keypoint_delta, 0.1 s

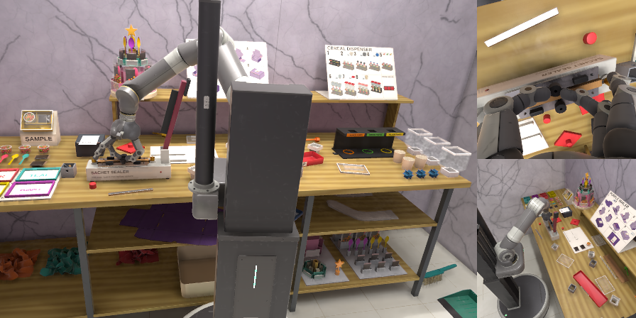R -434 645 1412, -16 99 1, -98 -16 8, 16, tips 0 -22 158, 30 100 174, 0 17 161, -30 105 172. Base. Camera 739, 3 40 92, 100 -7 0

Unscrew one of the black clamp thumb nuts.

R500501497505501500498500514t500497500i500504498m500502500r500503498 B500500500
